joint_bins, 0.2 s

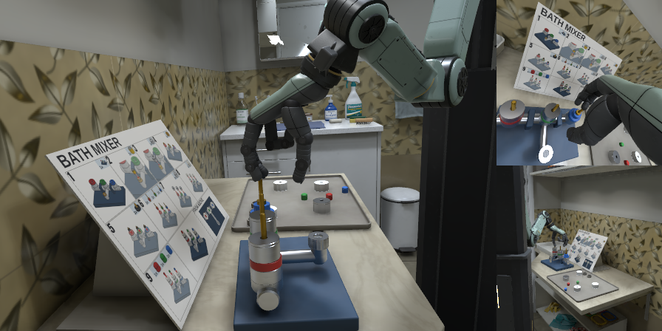R joints 8 23 92 -36 -101 63, 630 -189 187, 1 0 -100, 13 -99 0, 54, tips 20 20 149, 31 93 150, 8 93 150, -13 49 80. Torso joints 753. Base. Camera 1104 140 337, -75 -62 -23, -63 78 -7

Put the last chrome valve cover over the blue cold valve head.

131 110 156 124 116 126 119 128 128 128 128 128 128 128 128 128 128 128 128 128 128 128 128
